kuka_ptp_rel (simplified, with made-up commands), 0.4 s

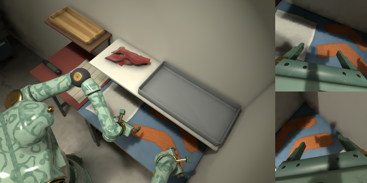R joints 86 57 -67 97 -147 89 25, 646 -352 920, 54 -6 -84, -21 -98 -7, 110. L joints 123 -9 -113 92 -141 105 96, 540 -47 924, 63 25 -74, 43 -90 6, 110. Torso joints 222. Base. Camera 294 -427 1960, 32 43 -84, 85 -52 5

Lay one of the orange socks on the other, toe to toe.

R: PTP_REL {A1 1.03, A2 2.25, A3 2.17, A4 4.16, A5 -0.79, A6 2.05, A7 0.32}
L: PTP_REL {A1 3.63, A2 -0.04, A3 0.85, A4 2.96, A5 0.01, A6 1.87, A7 1.42}
SET_torso({t1 -36.5})
